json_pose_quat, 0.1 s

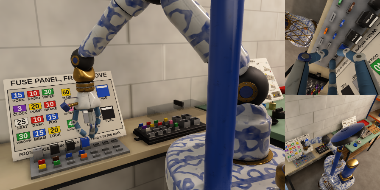R 357 372 84, 0 -1 -100, 98 19 0, 25, tips 0 -21 147, 18 11 147, -18 10 146. Base. Camera -384 394 376, 94 -27 -22, -29 -96 -3
{"arm": {"position": [0.357, 0.372, 0.084], "rotation": [0.005, 0.635, 0.773, -0.005], "gripper": 0.025, "thumb": [0.000, -0.021, 0.147], "index": [0.018, 0.011, 0.147], "middle": [-0.018, 0.010, 0.146]}, "base": [0.000, 0.000, 0.000]}

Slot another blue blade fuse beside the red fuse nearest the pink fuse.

{"arm": {"position": [0.340, 0.421, 0.080], "rotation": [0.003, 0.635, 0.773, -0.001], "index": [0.018, 0.011, 0.146]}}
